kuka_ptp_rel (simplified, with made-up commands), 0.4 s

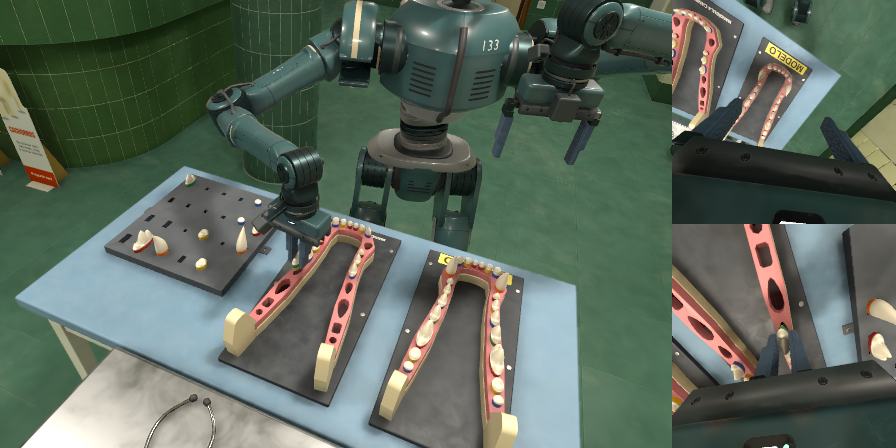R joints 55 52 -57 100 -110 98 67, 462 -283 66, 0 0 -100, -44 -90 0, 15. L joints 116 31 -90 98 -65 100 -110, 416 100 320, 0 0 -100, 0 100 0, 110. Torso joints 442. Base. Camera 1074 -199 677, -76 -2 -64, -8 99 6

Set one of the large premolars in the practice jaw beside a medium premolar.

R: PTP_REL {A1 -0.80, A2 -0.14, A3 -0.43, A4 -0.63, A5 -0.71, A6 -1.18, A7 -0.41}
R: GRIP(0.4)
